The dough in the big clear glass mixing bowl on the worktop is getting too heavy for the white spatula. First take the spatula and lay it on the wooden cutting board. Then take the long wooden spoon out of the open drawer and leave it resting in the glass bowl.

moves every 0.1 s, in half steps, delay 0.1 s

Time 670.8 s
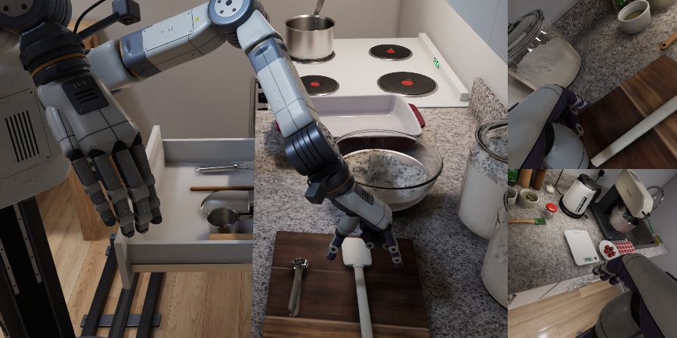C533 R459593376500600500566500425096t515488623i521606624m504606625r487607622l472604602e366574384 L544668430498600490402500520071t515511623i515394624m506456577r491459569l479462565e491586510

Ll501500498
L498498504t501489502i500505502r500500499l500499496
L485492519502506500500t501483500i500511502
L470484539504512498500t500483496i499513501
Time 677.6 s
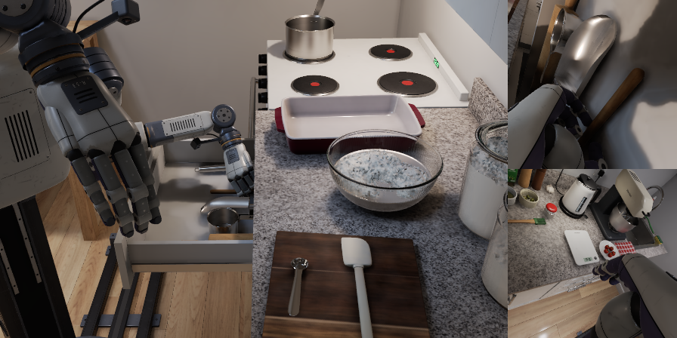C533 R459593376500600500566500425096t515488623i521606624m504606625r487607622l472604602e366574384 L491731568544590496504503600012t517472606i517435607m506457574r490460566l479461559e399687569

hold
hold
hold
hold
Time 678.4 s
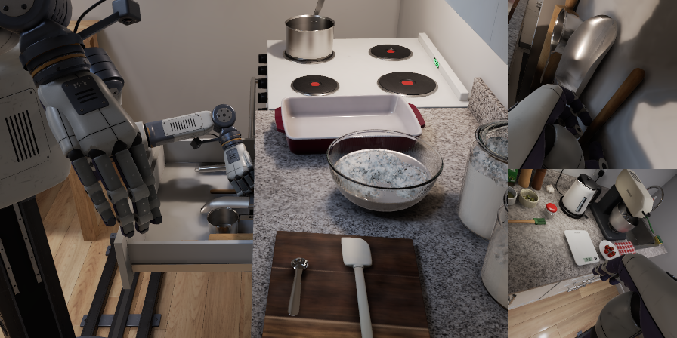C533 R459593376500600500566500425096t515488623i521606624m504606625r487607622l472604602e366574384 L491730568544590496504503600012t518472606i517434608m506457574r490460566l479461559e399687569

Lt500495500i501505500
L500504500
Li500505500
Li500505500
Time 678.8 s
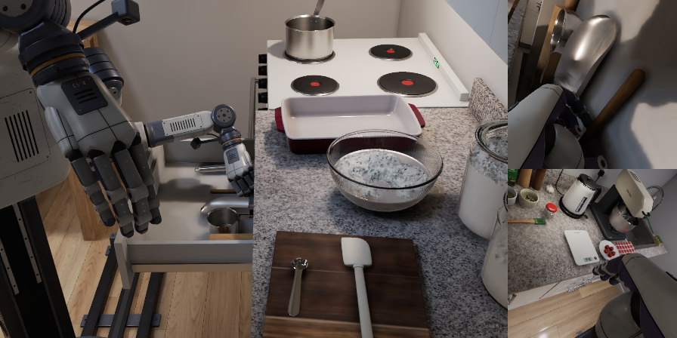C533 R459593376500600500566500425096t515488623i521606624m504606625r487607622l472604602e366574384 L491731568544590496504503600006t517468606i518438607m506457574r490460566l479461559e399687569

hold
L500506500t500498501i500504501
Lt500497501i500504501
L500504502t500498501i500504501
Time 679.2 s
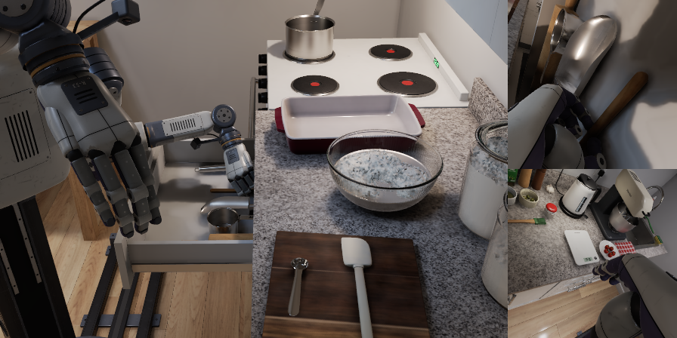C533 R459593376500600500566500425096t515488623i521606624m504606625r487607622l472604602e366574384 L491730568544590496504503600002t517466606i518442607m506457574r490460566l479461559e399687569

L500506502502500502500t501500499i500501499
Lt501498498i501503498m500500498r500500498l500500498
L500504502t501495497i501505497m500500497r500500497l501500497
L500502502500500500500m500500497
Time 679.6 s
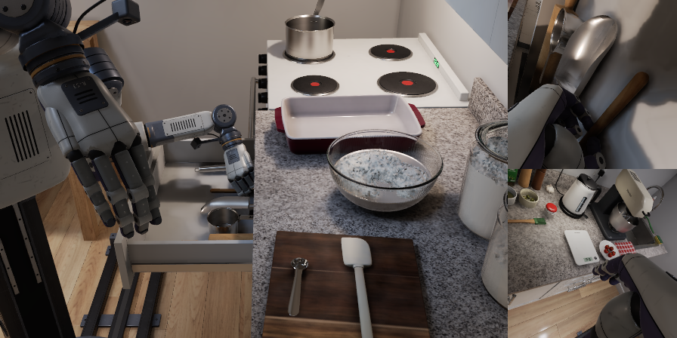C533 R459593376500600500566500425096t515488623i521606624m504606625r487607622l472604602e366574384 L491731568543590496504502600001t517466606i519442607m506457573r490460565l478461558e399687570

L500504502t501495498i501506498m500500497r500500497l501499497
Lt501495498m500500497r500500497
Lm500500497r500500497l500500498
Lm500500497r500500497l500500498
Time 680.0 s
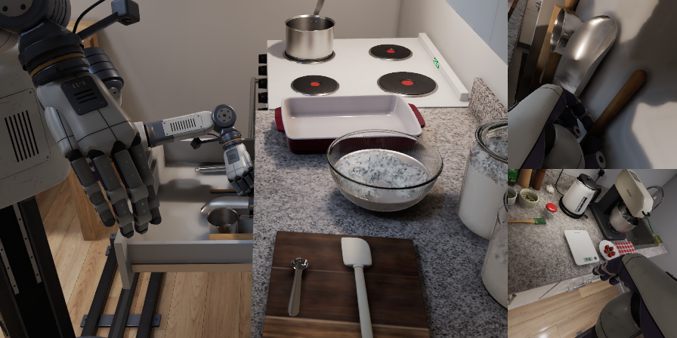C533 R459593376500600500566500425096t515488623i521606624m504606625r487607622l472604602e366574384 L491731568543590496504502600001t518465606i519443607m507457569r490460561l479460555e399687570

hold
L500504502m500500497r500499497l500499498
L494502502
L486498503
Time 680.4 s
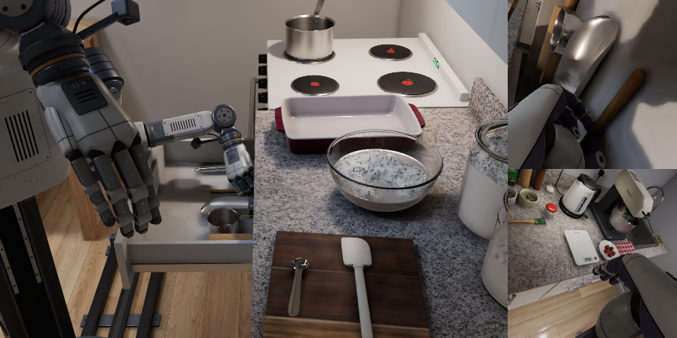C533 R459593376500600500566500425096t515488623i521606624m504606625r487607622l472604602e366574384 L491730568543590496504502600001t518465606i519443607m507457565r490459558l479460552e399687570

L472498503m500499498r499499499l500499499
L460498502
L452498500t500497499i501504498m500499499r499499499
L450498500t500499500i500502499m500500501r500499500
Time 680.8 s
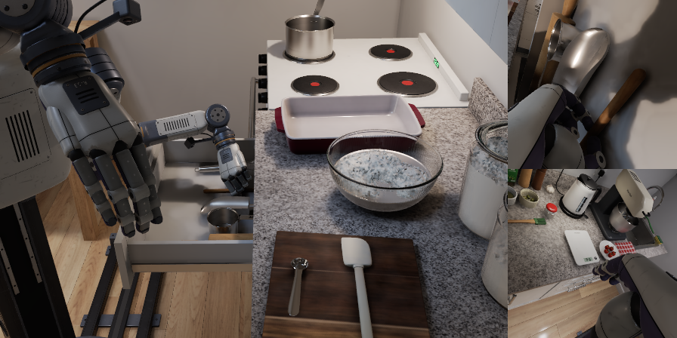C533 R460593376500600500566500425096t515488623i521606624m504606625r487607622l472604602e366574384 L485730569543590496504502600001t518465606i519443608m507456563r490458556l478459551e394686569

L452500500m500500502r500500502l501500501
L458500502t500498499m500500503l501501502
L470500503
L484500501r500500501
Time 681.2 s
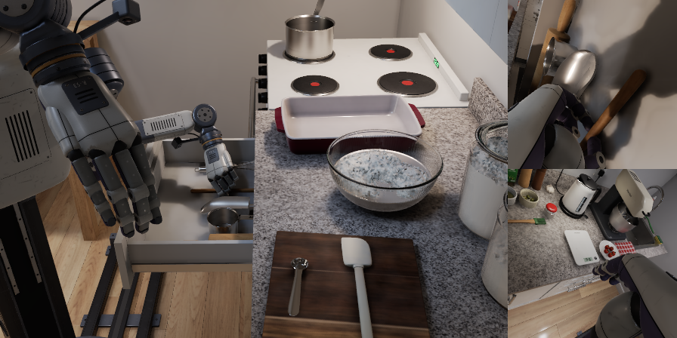C533 R459593376500600500566500425096t515488623i521606624m504606625r487607622l472604602e366574384 L477730569543590496504502600002t518466606i518443608m507456566r490458558l479459553e386685567

Lt500499499i500501499
Lt500501500i500499500m500500499r500500499l500499499
Lt500503500i500498500r500500499
Lt500505502i499496500
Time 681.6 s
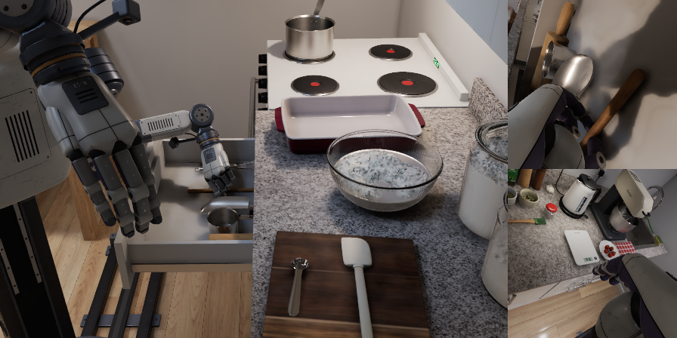C533 R459593376500600500566500425096t515488623i521606624m504606625r487607622l472604602e366574384 L475730569543590496504502600003t518467606i518441608m507456566r490458558l478459553e384684566

Lt500507502i499492500m500501502r500500502l500500502
Lt500504500i499494500m500501505r500502503l500500503
Lm500500506r500503504l501502505
Lm500500506r500502503l500501503
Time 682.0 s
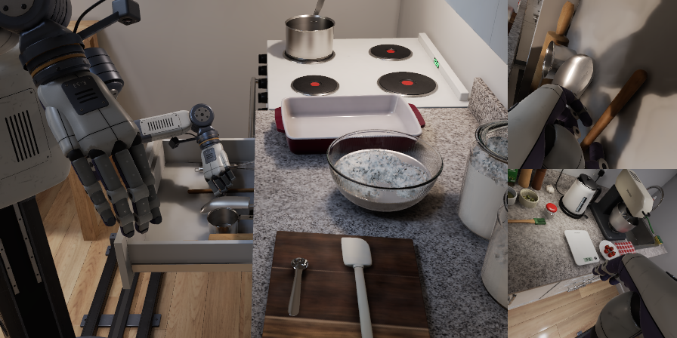C533 R459593376500600500566500425096t515488623i521606624m504606625r487607622l472604602e366574384 L475730569543590496504502600012t518473607i517434608m507457569r490460560l478459555e384684566

L510500500t500499500r500500502
L526498499r500500502l500500502
L544498498r500500502
L554498498m500500501
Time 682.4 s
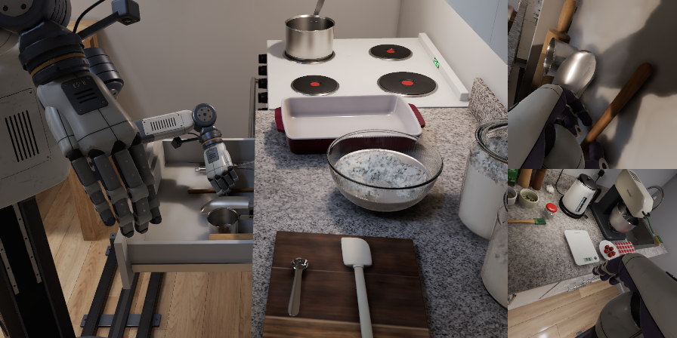C533 R459593376500600500566500425096t515488623i521606624m504606625r487607622l472604602e366574384 L478730569543590496504502600012t518472607i517434608m507457573r490461564l478460558e386685567

L552498498r500499501
L544498500r500499501l501501501
L528498499r500499501
hold
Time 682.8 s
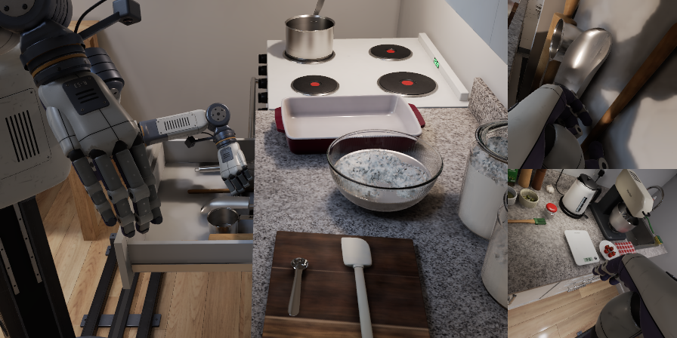C533 R460593376500600500566500425096t515488623i521606624m504606625r487607622l472604602e366574384 L488730569543590496504502600011t518472607i517434608m507457574r490460565l479461559e395686570

L504500500
L500500500
hold
L500500500500500502500
L500504502500498508500
L500508502500496512500
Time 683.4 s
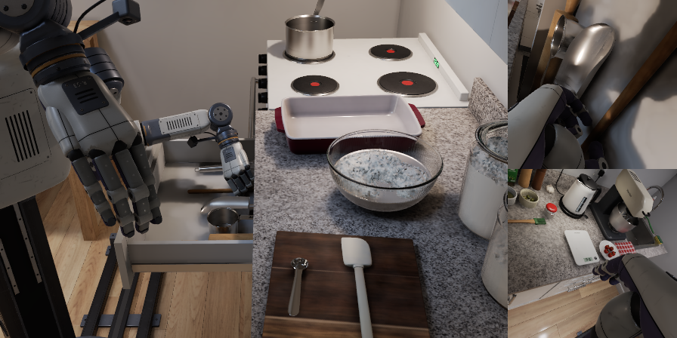C533 R459593376500600500566500425096t515488623i521606624m504606625r487607622l472604602e366574384 L489729568543590496504502600011t518472607i517434608m507457574r490460566l479461560e396686570

L500512502
L500512502
L500500500t500501500
hold
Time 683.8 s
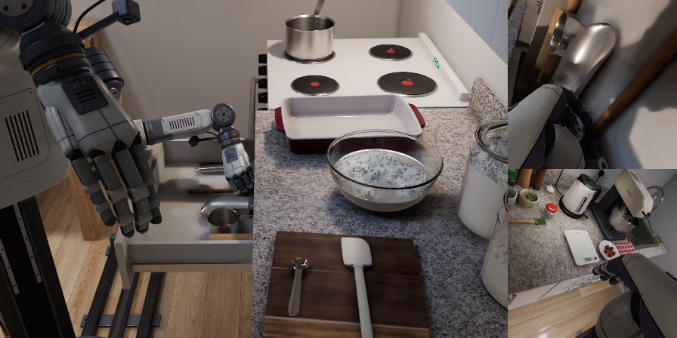C533 R459593376500600500566500425096t515488623i521606624m504606625r487607622l472604602e366574384 L488731569538592497502503600011t517471606i517434608m507457574r490460566l479461560e398685571

hold
hold
hold
hold
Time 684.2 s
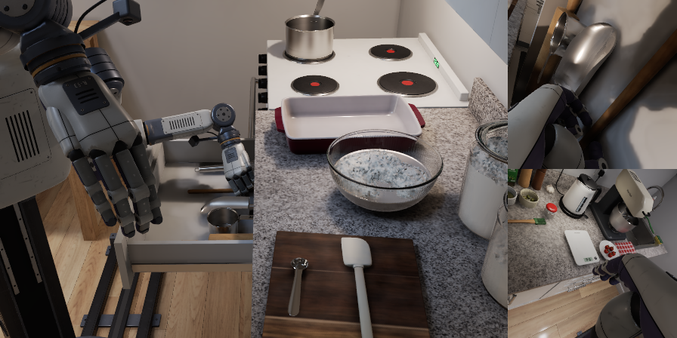C533 R460593376500600500566500425096t515488623i521606624m504606625r487607622l472604602e366574384 L488731569538592497502503600012t517472606i517434608m507457574r490460566l479461560e398685571

hold
hold
L500502500
L500504500
L500506500t500495500i501505500
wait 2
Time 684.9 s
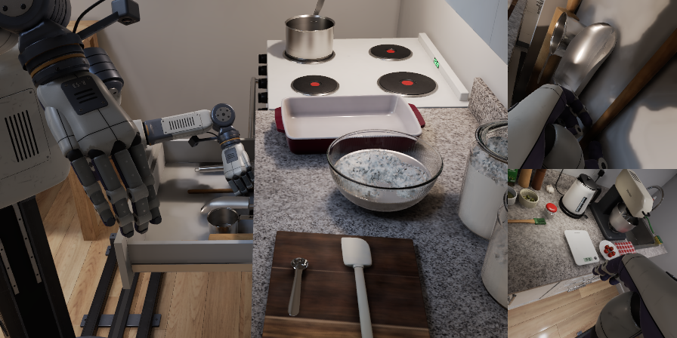C533 R459593376500600500566500425096t515488623i521606624m504606625r487607622l472604602e366574384 L488731569538592497502503600009t517470606i518436607m507457574r490460566l479461560e398685571

Li500505500
hold
Lt500498501i500504501
Lt500497501i500504501
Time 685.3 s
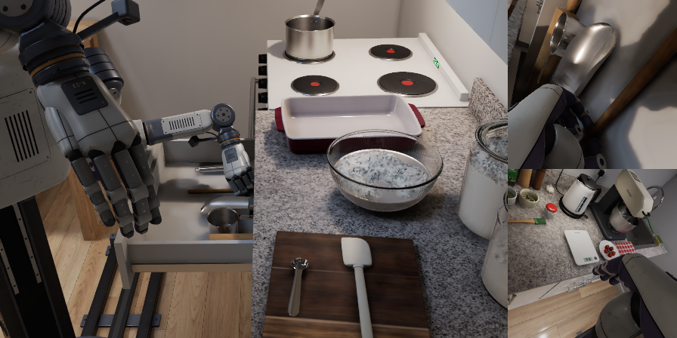C533 R459593376500600500566500425096t515488623i521606624m504606625r487607622l472604602e366574384 L488731569538592497502503600003t517467606i518441607m507457574r490460566l479461560e398685571

L500504502i500504501
Lt501500499i500501499
Lt501498498i500503498m500500498r500500499l500500498
Lt501496497i501505497m500500497r500500497l500500497
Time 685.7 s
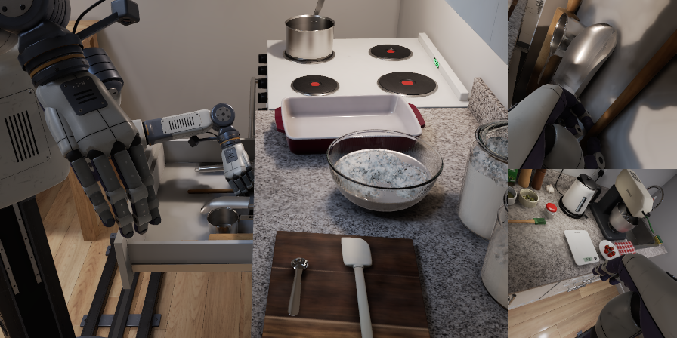C533 R459593376500600500566500425096t515488623i521606624m504606625r487607622l472604602e366574384 L488731569538592497502503600001t517466606i518442607m507457574r490460566l479461560e398685571

Lm500500497l501500497
Lt501495498i501505498m500500497r500500497l501499497
Lm500500497r500500497
Lm500500497r500500497l500500498
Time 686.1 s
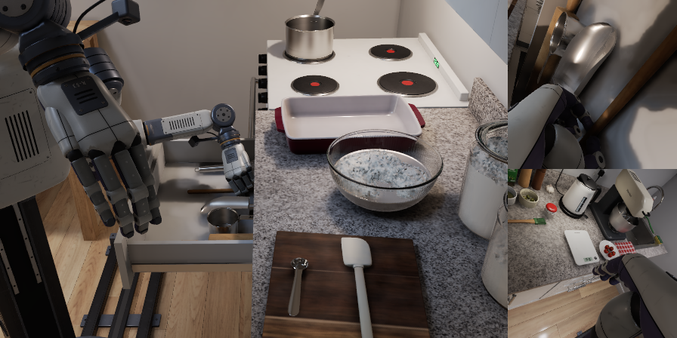C533 R459593376500600500566500425096t515488623i521606624m504606625r487607622l472604602e366574384 L488731569538592497502503600000t517465605i519443607m507457570r490460562l479460556e398685571

Li501506498m500500497r500500497l500500498
hold
Lm500500497r500499497l500499498
L498496500500500502500
L494488502502500508500m500500497l500499498
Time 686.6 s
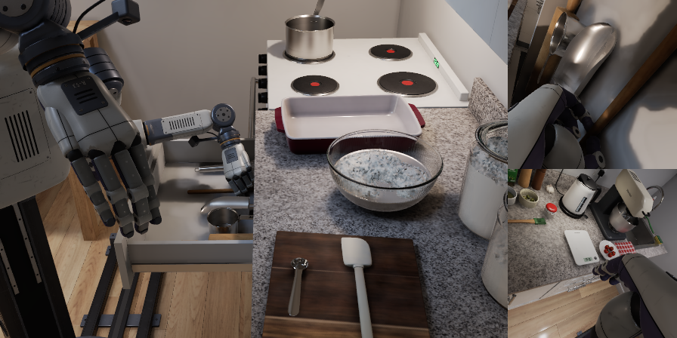C533 R459593376500600500566500425096t515488623i521606624m504606625r487607622l472604602e366574384 L488731569538592497502503600000t517465605i519443607m507456566r491460558l479460553e398685571

L486476501502500512500i501504498m500499498r499499499
L478468501501500518500t500498500i500503499r499498499
L466458501501500522500t500499500i500502499m500499501r499499501l500500501
L456450500503500528500m500500502l500500502
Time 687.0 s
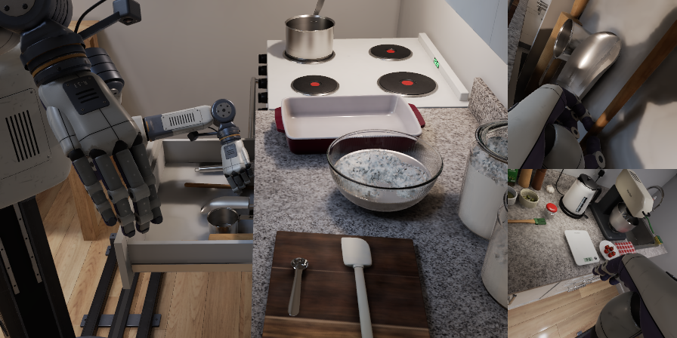C533 R460593376500600500566500425096t515488623i521606624m504606625r487607622l472604602e366574384 L486727569532595497502502600001t517465606i519443608m507456563r490458556l478459551e398683573

L446448500503500530500m500500503r500500502
L438448502503500528500
L428448501503498522500t500497499l501501501
L422450501501498518500i501504498
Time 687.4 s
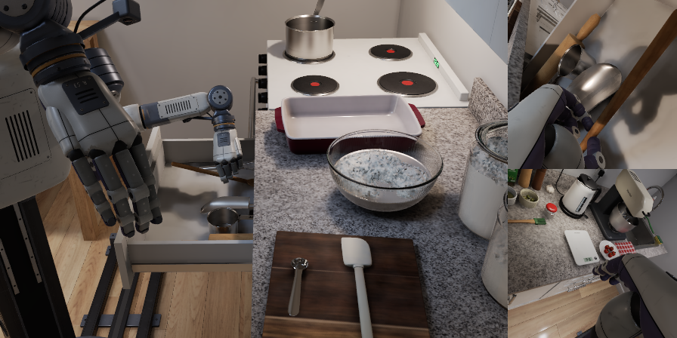C533 R460593376500600500566500425096t515488623i521606624m504606625r487607622l472604602e366574384 L475718569514599499501501600001t517466606i518443608m507456566r490458558l478459553e395677579

L424442501499494514500t501496498m500500499r500500499l500500499
L436426502500484510500i501505497m500500498r500499498
L456414502500474506500t501495498m500500497l500499498
L478408501498468502500t500494498i501506497r500499498
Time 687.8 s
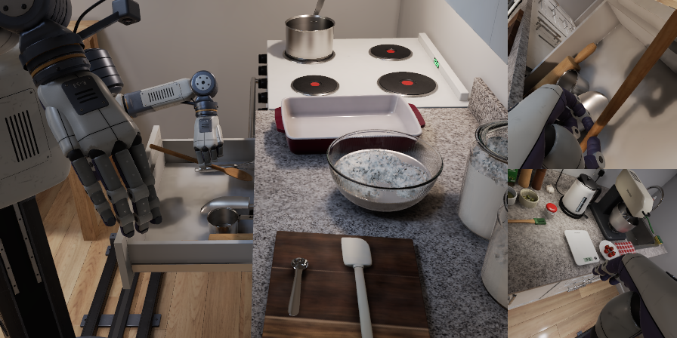C533 R459593376500600500566500425096t515488623i521606624m504606625r487607622l472604602e366574384 L461706569504600500496500600001t518466606i519444608m507456565r490458558l478459553e384672580

L494416502498468500500e484486503
L500434500500474500500e494492504
L502460500500484500500m500499499e498494504
L502480500500492500500
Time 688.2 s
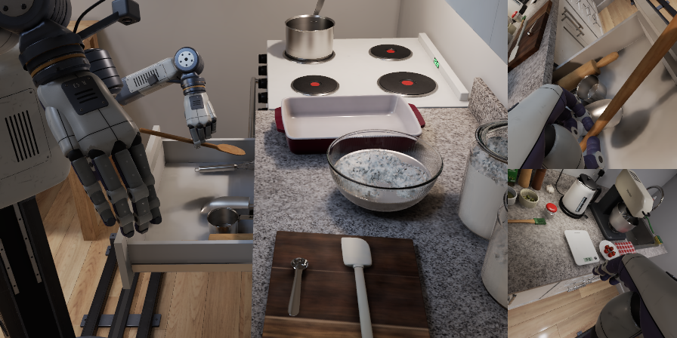C533 R459593376500600500566500425096t515488623i521606624m504606625r487607622l472604602e366574384 L458690569504600501477500597001t517465606i519444608m507456563r490457556l478458551e380669581

hold
L500500500
hold
L500498500500498500500
L500480500500492500500
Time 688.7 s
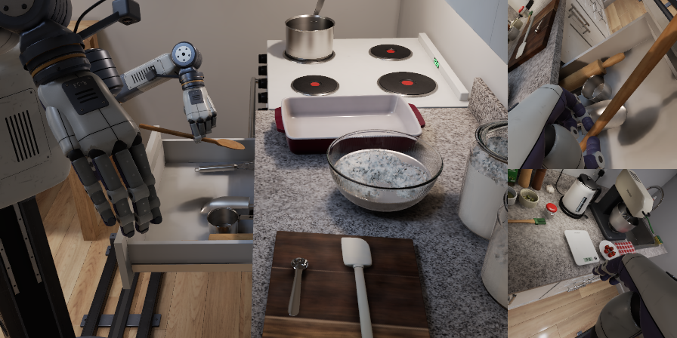C533 R459593376500600500566500425096t515488623i521606624m504606625r487607622l472604602e366574384 L458688569504600501473500596001t517465606i519444608m507455562r490457556l478458551e380668581

L500458500500484500500
L504434498500474500500
L508420494500466498500
L519412487500460498500e515484519
